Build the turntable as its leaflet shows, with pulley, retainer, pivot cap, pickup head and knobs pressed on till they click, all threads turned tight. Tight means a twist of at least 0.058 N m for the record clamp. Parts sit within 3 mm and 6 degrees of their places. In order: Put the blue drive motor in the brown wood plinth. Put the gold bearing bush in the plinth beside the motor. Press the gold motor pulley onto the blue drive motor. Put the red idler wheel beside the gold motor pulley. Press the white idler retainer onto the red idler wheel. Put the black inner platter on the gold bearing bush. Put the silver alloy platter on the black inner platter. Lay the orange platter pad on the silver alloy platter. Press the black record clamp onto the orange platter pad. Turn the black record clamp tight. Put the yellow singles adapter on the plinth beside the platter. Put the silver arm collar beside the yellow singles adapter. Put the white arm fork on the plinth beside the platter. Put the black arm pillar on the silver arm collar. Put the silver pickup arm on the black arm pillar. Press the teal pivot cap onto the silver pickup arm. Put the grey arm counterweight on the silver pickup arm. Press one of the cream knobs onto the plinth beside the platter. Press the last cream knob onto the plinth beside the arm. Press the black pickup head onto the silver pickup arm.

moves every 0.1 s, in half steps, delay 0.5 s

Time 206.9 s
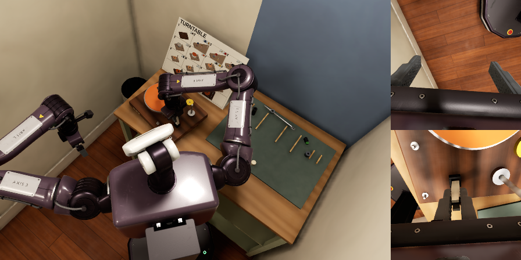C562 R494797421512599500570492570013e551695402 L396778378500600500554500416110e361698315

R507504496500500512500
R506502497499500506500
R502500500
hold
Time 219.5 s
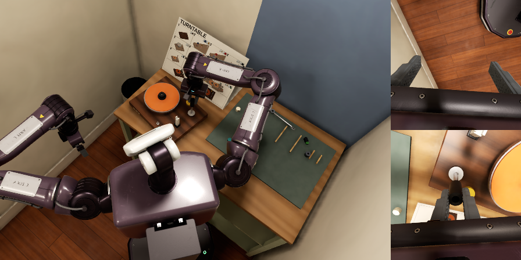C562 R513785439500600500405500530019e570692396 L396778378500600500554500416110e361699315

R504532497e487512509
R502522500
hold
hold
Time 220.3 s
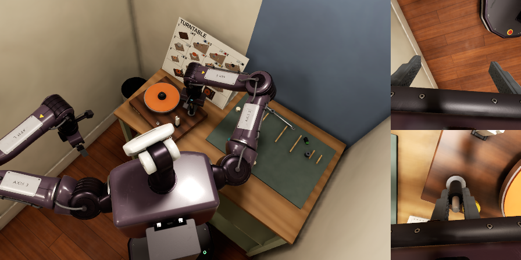C562 R513801439500600500405500530020e567700399 L396778378500600500554500416110e361698315

hold
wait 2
R500484498
R500456498
R510430498500498500506
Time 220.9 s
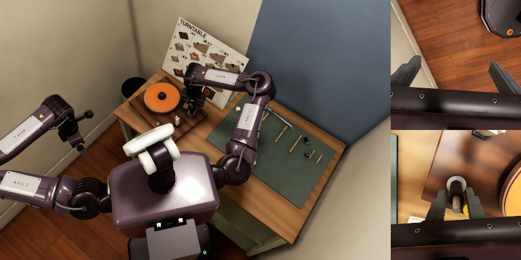C562 R513802439500600500405500530031e567700399 L396778378500600500554500416110e361698315

R526416495500494500500
R551432488500486500500
R580468484500478500500
R603500484500474500500e564498461
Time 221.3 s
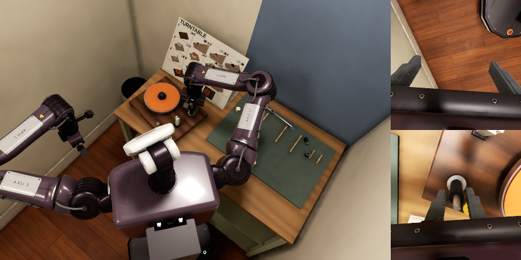C562 R513799439500600500405500530031e568699399 L396778378500600500554500416110e361698315

R608518487500472500500
R604524492500470500500
R603526494500470498500
R602526498500470498500e547532468
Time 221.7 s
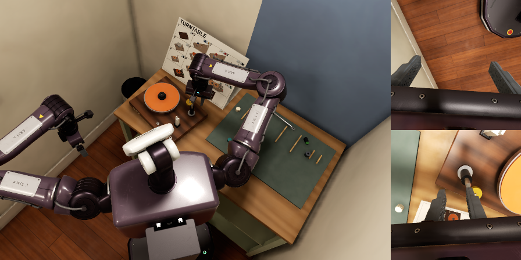C562 R520784437500600500402500522032e574693394 L396778378500600500554500416110e361698315

R602526500500470500500e546538466
R603528504500470500500e542544467
R603528506500470498500e531536473
R600528511500470498500e519524482
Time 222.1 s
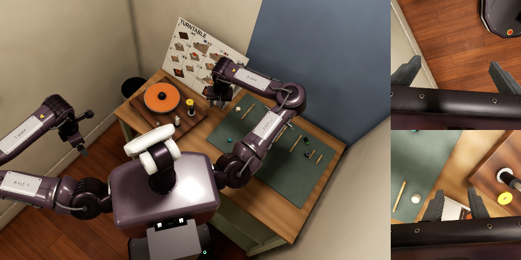C562 R543788435499600500400499501037e589694384 L397778378500600500554500416110e361699315

R599526517500470500500e514522487
R598526521502468500500e509526494
R596526522502468500500e501520504
R597526526500470498500e491516516
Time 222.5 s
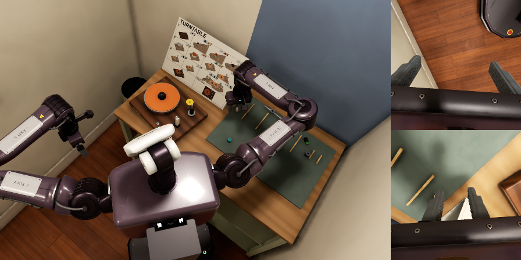C562 R566795436499600500402499478037e600703376 L397778378500600500554500416110e361699315

R596526530500470498500e483518528
R590526533502470500500e476518535
R586524534502470500500e464520546
R575520530502474498500e459524549
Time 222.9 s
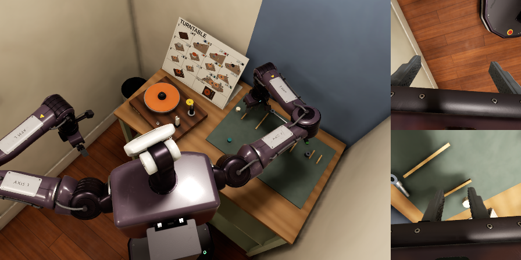C562 R588801440499600500410499456037e605709372 L397778378500600500554500416110e361698315

R554512524502482498500e459524543
R531506512502490500500e471520528
R513500502e486514513
Re493504505
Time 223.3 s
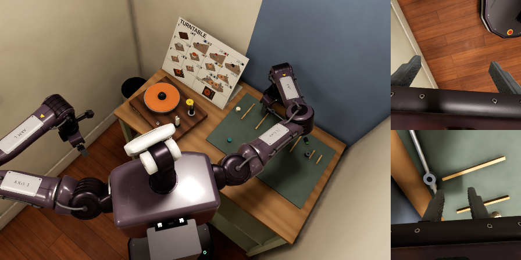C562 R609807447499600500422499437037e602712376 L397778378500600500554500416110e361698315

R499498496 Le501504504
hold
hold
R495512495
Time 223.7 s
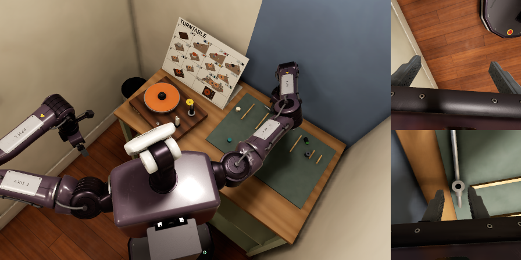C562 R619810452499600500430499428037e595717385 L397778378500600500554500416110e361698315

R495530493500498498500
R496534493
R497526494500500500500
R497514496
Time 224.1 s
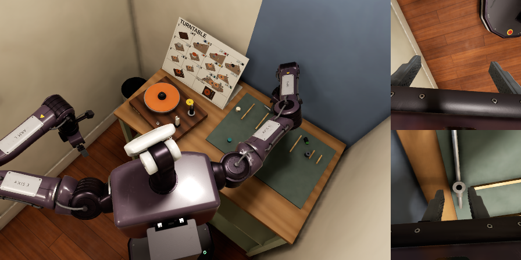C562 R619810452500600500430500428037e595718384 L397778378500600500554500416110e361699315

hold
hold
R500496498500500500483
hold
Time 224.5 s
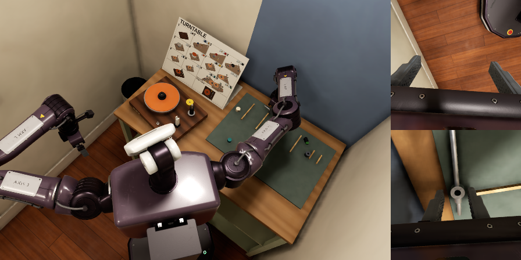C562 R619817451500600500431500428037e594720385 L397778378500600500554500416110e361699315

hold
hold
R497498496
hold
R499498494500500500496
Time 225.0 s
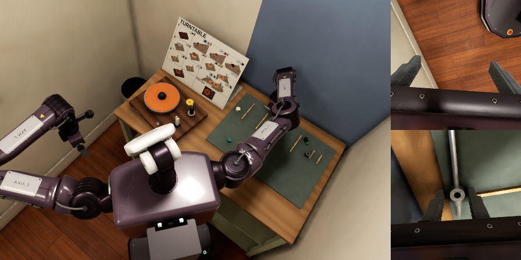C562 R619818451500600500431500428037e594722385 L397778378500600500554500416110e361699315

R508498488
R515498481500500500515
R511498486
R505498493
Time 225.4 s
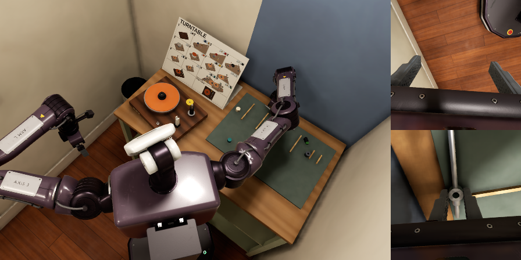C562 R619818451500600500431500428023e594722385 L397778378500600500554500416110e361699315

hold
hold
hold
hold
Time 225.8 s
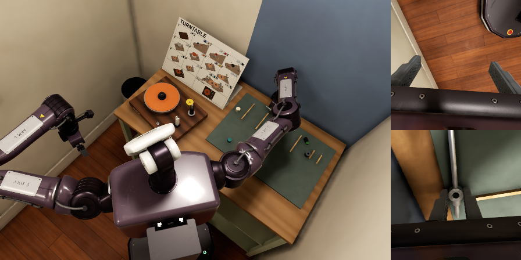C562 R620818449500600500431500428023e595721384 L397778378500600500554500416110e361699315

hold
hold
R497496496
R495496495
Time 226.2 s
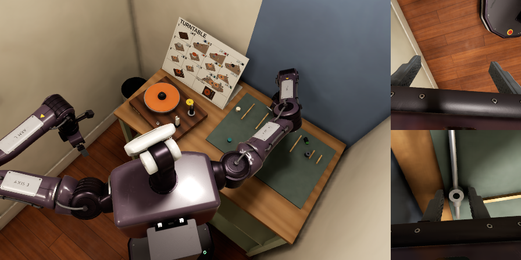C562 R621818449500600499431500428038e595721384 L397778378500600500554500416110e361698315

hold
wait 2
R500504500502504500500
R500510502502506500475
R498508500
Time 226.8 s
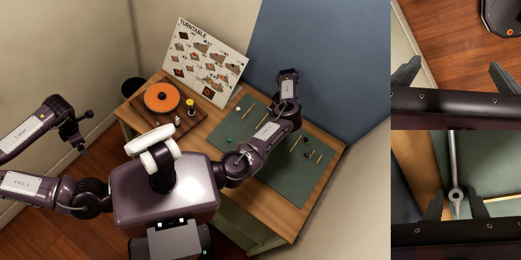C562 R621818449500600499431500428038e596721383 L397778378500600500554500416110e361699315

hold
hold
hold
hold
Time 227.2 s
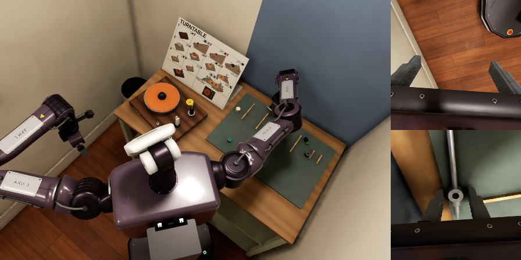C562 R621819449500600500429500429038e596721383 L397778378500600500554500416110e361699315

hold
hold
R493470495500504500500
R480446492500508500500e515464485
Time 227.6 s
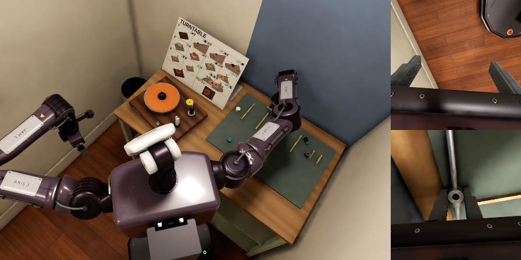C562 R621820449500600500429500430023e595722384 L397778378500600500554500416110e361699315

R449442481500516500500e526464468
R421452473500526500500e529476462
R408460469500532500500
R402468470498534500500
R401470473498534500500
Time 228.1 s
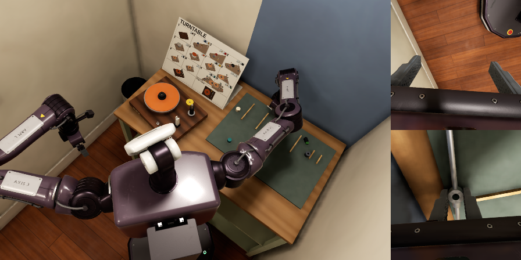C562 R620816449500600500427500431023e596721383 L397778378500600500554500416110e361699315

R400470477500534500500
R400470479500534500500
R399468483498534502500
R399468485498534502500e479476527
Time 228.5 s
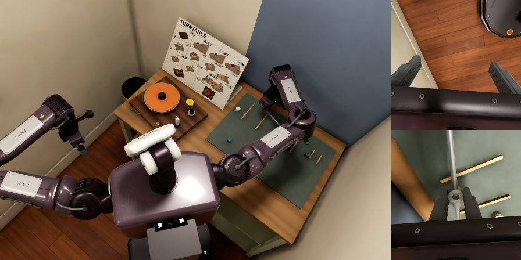C562 R603806444500600500415501447023e604715374 L397778378500600500554500416110e361699315

R400470487500534500500e472462532
R400470491500534500500e465464538
R399470493500534500500e459466541
R399470495500534500500e450462545
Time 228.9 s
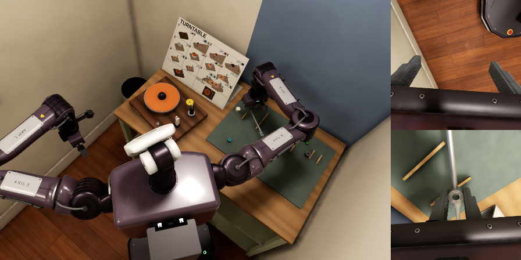C562 R581800440501600500404501470023e605714372 L397778378500600500554500416110e361699315

R400470499500534502500e443460544
R400470501500534502500e437468545
R398470502500534500500e429466544
R399472504500534500500e425470543
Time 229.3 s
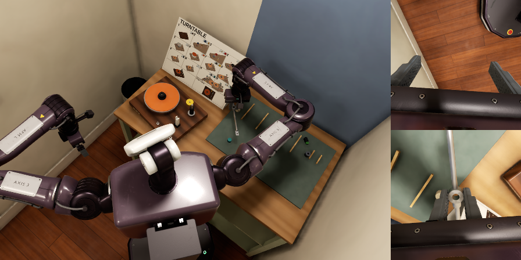C562 R559793438501600500400501496023e600708378 L397778378500600500554500416110e361699315

R400474508500532502500e420472538
R400480511500532502500e413474535
R401484517500532500500e409486534
R403486517500532500500e410496530
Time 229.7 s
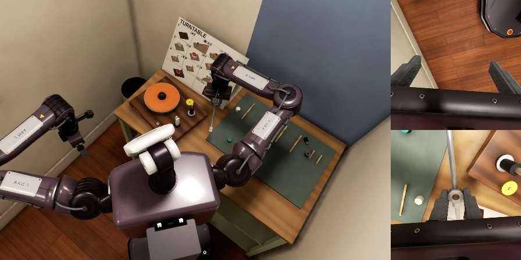C562 R537787439501600500402501521023e589700387 L397778378500600500554500416110e361699315

R411488515500528502500e412492521
R431490512500522502500e429490512
R454492507500516502500e449496508
R480496502e473502505
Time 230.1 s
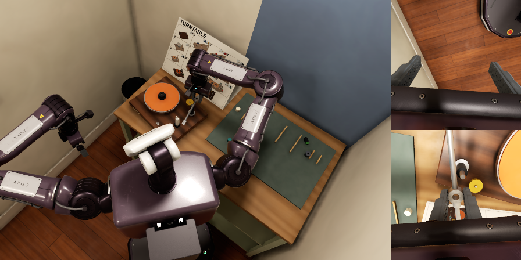C562 R514782441501600500411501545023e572693395 L397778378500600500554500416110e361699315

hold
hold
hold
hold
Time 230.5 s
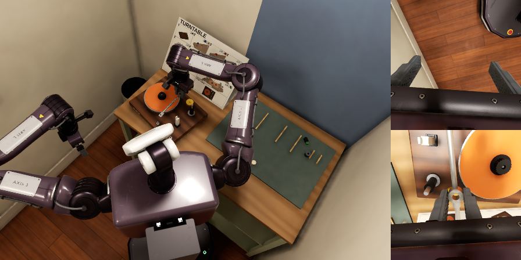C562 R496780445500600499421501561023e554691400 L396778378500600500554500416110e361699315

hold
R504498497
R506500499
hold
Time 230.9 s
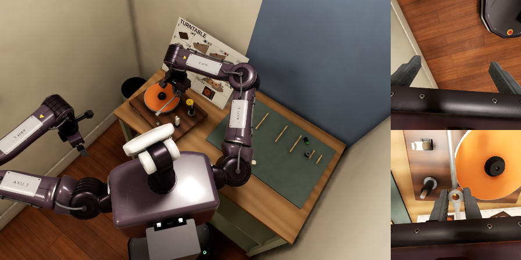C562 R495780445500600499422500563023e551691400 L397778378500600500554500416110e361699315

hold
R504498497
hold
B499501496
B496504483
B493507467
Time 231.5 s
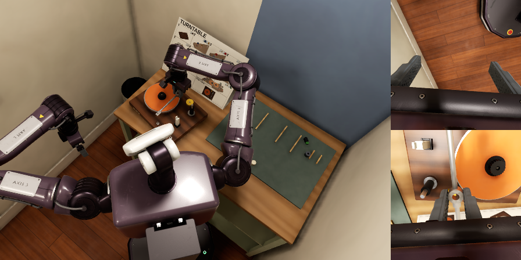C562 R495780445500600499422500563023e552691400 L396778378500600500554500416110e361699315

B491509458
B492508462
B495505478
hold
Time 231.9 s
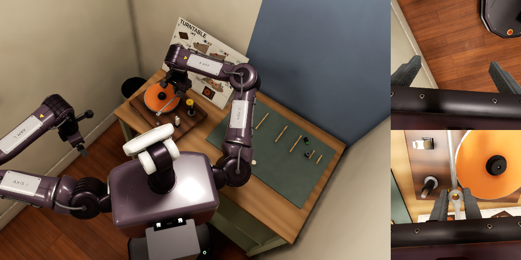C562 R496780445500600499423500563023e552691400 L397778379500600500554500416110e361699315

hold
hold
hold
hold
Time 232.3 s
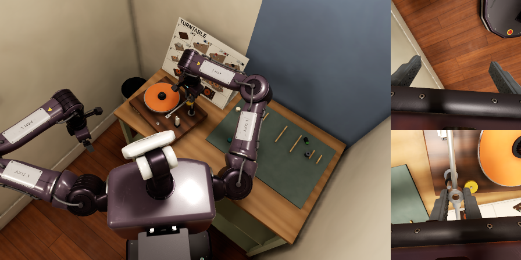C562 R510780439500600500430500572023e560691388 L404778384500600500544500410110e360699325

hold
hold
hold
R504502497
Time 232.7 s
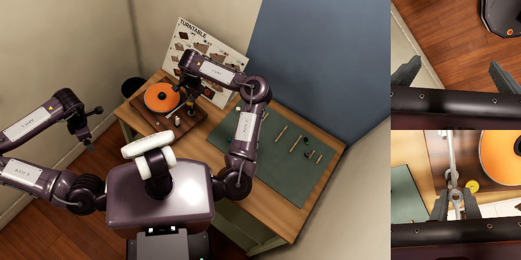C562 R510780440500600499430500572023e560691387 L403778385500600500544500410110e360698326

R511514494
R518528490
R517532493502498500500
R507528496
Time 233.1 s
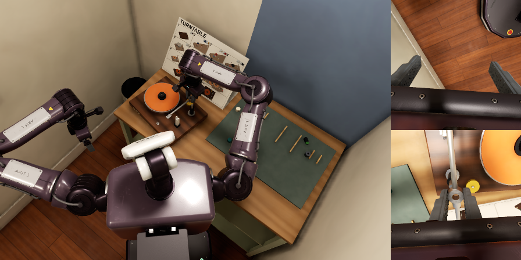C562 R510780439500600500430500572023e561691387 L404778385500600500544500410110e360699326

R502520498500500500500
R500514498
R502512498
R502510498
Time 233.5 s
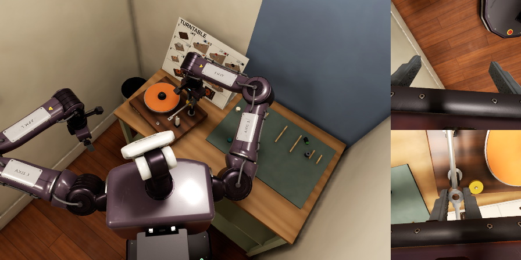C562 R512784438500600500430500572023e562692387 L403778385500600500544500410110e360699326

R504504497
hold
hold
R502498498
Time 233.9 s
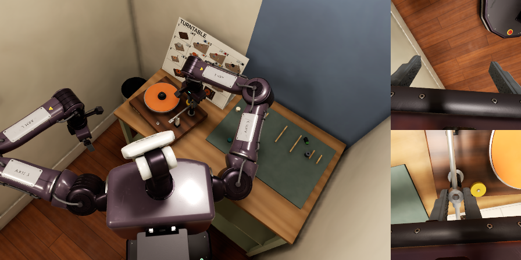C562 R512789438500600500430500571023e563695388 L403778385500600500544500410110e360699326

R502500498
R502512498
R502524498
R502524498
R502518498
hold
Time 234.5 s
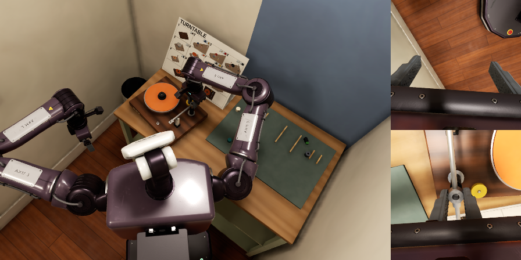C562 R512790438500600500430500571023e563696388 L403778385500600500544500410110e360699326

hold
R504500497
hold
hold
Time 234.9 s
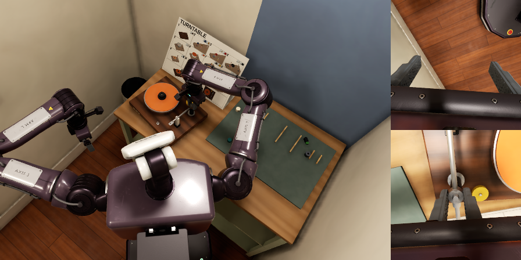C562 R512794438500600500430500571023e562698389 L404778385500600500544500410110e360699326

hold
hold
hold
hold
R502500498500500500510
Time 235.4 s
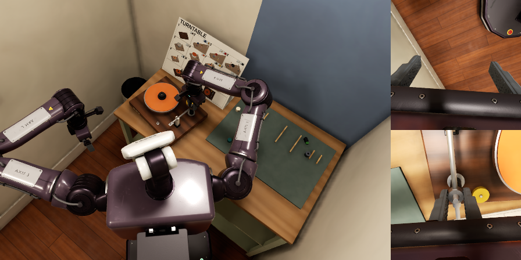C562 R512795438500600500430500571023e563699389 L404778385500600500544500410110e360699326

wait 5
R504482497
R506454497
R524442485
R554454463e553472471
R577484448500502500500e574484463
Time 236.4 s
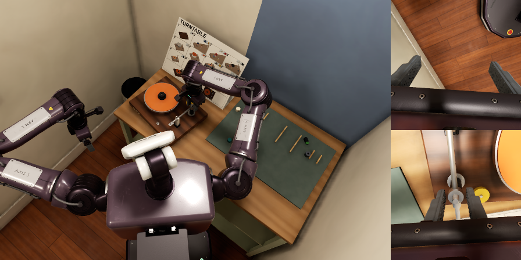C562 R512795438500600500430500571033e562699389 L404778385500600500544500410110e360699326

R587518444
R585542445
R581552447500502500500
R579556448
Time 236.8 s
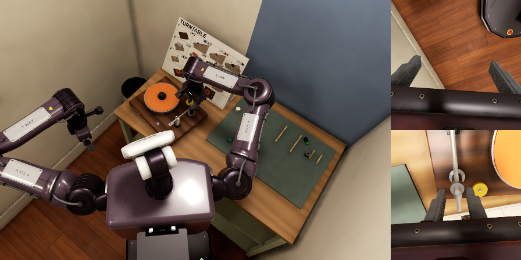C562 R514788437500600500430500571033e565695387 L403778385500600500544500410110e360699326

R579556446
R577554446498502500500e560542454
R575552448e555546450
R565544459e548542452
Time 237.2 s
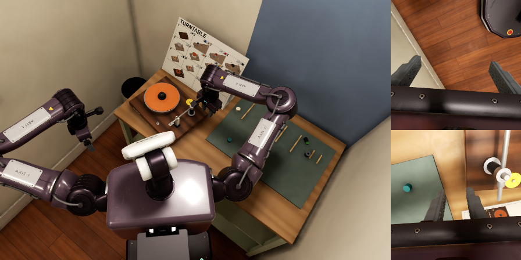C562 R532790425500600500431500572033e583695378 L404778385500600500544500410110e360699326

R547534468e533534463
R529520480
hold
R502498498
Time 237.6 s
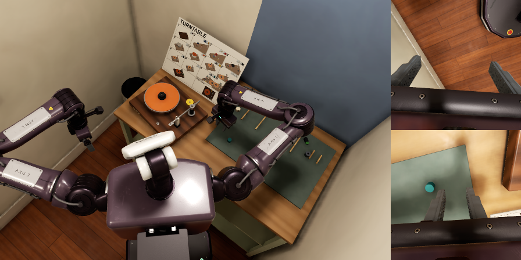C562 R549802414500600500432500573033e598703368 L404778385500600500544500410110e360699326

R500498498
R500498498502502500500
hold
R500498498500500500500
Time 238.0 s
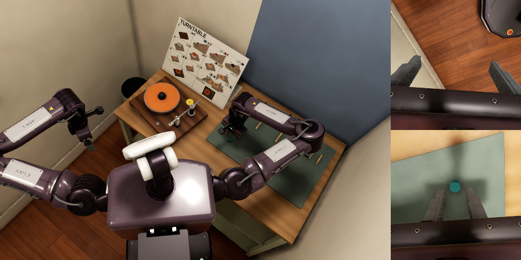C562 R560810407500600499432500573033e606710359 L404778385500600500544500410110e360699326

R500510498
R500530498e493518514
R499540496e493526514
R500538498e494524511
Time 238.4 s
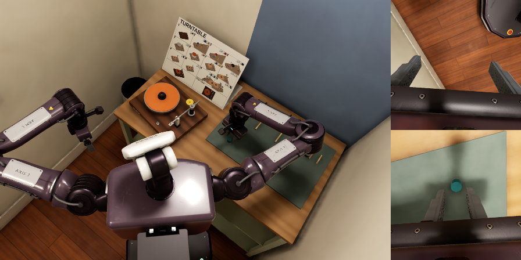C562 R560810407500600500432500573033e606710358 L404778385500600500544500410110e360699326

R500526498
R502512498
hold
R500498498
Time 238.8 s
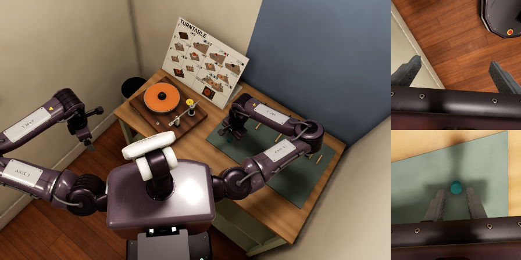C562 R560813407500600500432500573033e606712359 L404778385500600500544500410110e360698326

R500498498500500500477
hold
hold
hold
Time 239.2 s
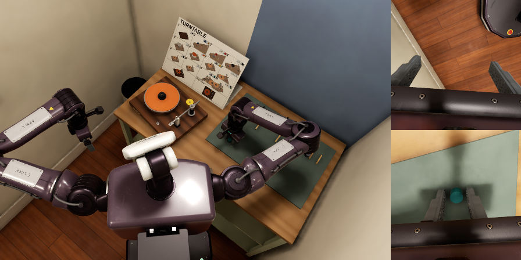C562 R560820407500600500432500573033e606715360 L404778385500600500544500410110e360699326

hold
hold
hold
hold
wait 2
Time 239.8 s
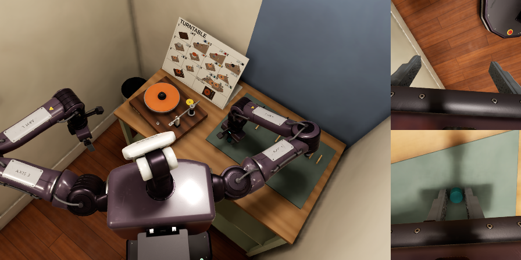C562 R560820407500600500432500573020e606715361 L404778385500600500544500410110e360699326

hold
hold
R498498498
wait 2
R500498498
hold
R500494498
R492470502500502500500
R482446510
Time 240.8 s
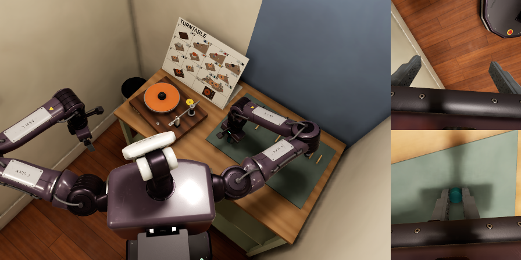C562 R559820407500600500432500573019e605715361 L404778385500600500544500410110e360699326

R458436525500506500500
R436436539500510500500
R426440547500512498500
R422440548500512500500e437460561
R421442546500512500500e430450557
R423442546500512500500e424444550
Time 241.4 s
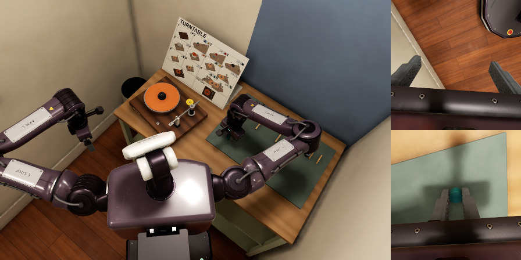C562 R558814408500600500433500574019e605714361 L404778385500600500544500410110e360699326

R423442546500512500500e423452544
R424442548502512502500e418458539
R426448547500512502500e415462533
R430456546500512500500
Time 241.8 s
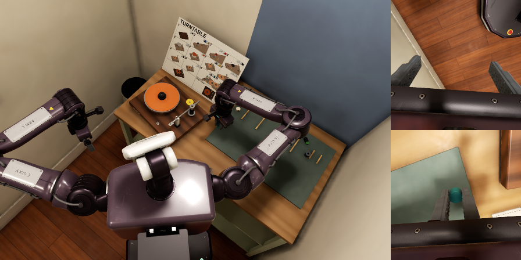C562 R542800418500600500439501579019e595707372 L404778385500600500544500410110e360699326

R442466536502508500500
R460478522502506500500e448488514
R483490509e469490506
R498496502
